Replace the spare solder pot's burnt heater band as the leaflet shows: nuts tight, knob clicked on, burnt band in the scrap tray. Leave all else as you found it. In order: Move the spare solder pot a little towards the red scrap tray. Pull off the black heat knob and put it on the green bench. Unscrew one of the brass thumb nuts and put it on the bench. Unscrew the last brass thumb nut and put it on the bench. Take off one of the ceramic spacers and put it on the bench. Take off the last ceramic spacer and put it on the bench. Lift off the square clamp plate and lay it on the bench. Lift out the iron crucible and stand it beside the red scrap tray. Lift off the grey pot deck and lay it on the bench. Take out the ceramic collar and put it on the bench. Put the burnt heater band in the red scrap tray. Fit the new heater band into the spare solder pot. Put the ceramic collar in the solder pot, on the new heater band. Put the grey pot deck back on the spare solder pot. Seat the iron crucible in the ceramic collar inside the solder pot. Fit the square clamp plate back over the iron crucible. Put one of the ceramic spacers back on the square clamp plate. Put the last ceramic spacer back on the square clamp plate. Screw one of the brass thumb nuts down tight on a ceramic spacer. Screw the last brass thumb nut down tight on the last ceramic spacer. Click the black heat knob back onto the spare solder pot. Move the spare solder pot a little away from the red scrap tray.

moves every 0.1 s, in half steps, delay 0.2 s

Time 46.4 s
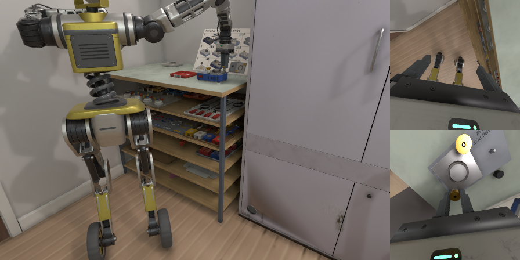C524 R540558594500600500441500581024e521473531 L378541593500600500597500526110e315489558

R500500503502386501500
R499500502502386501500
R499500502502388501500
R499500502502388501500
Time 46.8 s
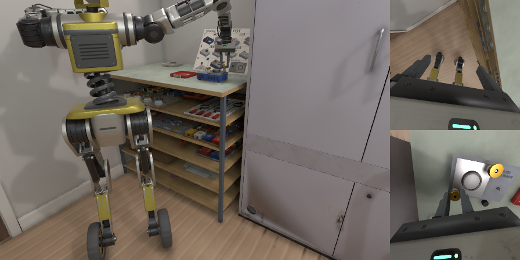C524 R540558594500600499401500511024e523476529 L378541592500600500597500526110e315489558

R498500503502388501500
R498500503502388501500e507520491
R498500503502388501500
R498500503502386501500
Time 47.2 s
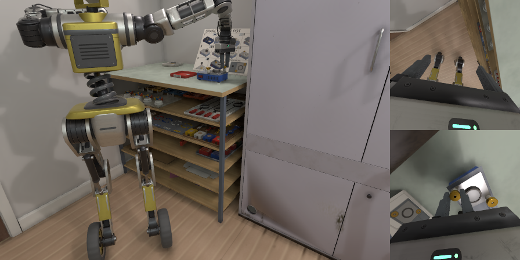C524 R540558594500600500418500443024e525479528 L378541593500600500597500526110e315489558

R499500502502386501500
R499500502500388503500
R497500500502388501500
R497500500502388501500
